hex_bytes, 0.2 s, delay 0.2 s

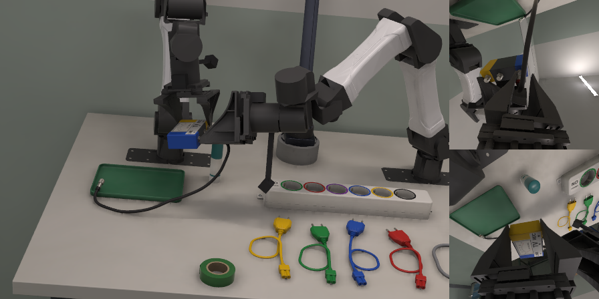R -9 612 1434, 15 97 -20, 95 -19 -23, 59. L 18 605 1331, -96 18 23, -29 -40 -87, 28. Camera 762, 4 42 91, 100 -8 0

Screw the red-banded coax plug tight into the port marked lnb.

8008008007FD7F97FF5708067F27F67F08022ADA0D
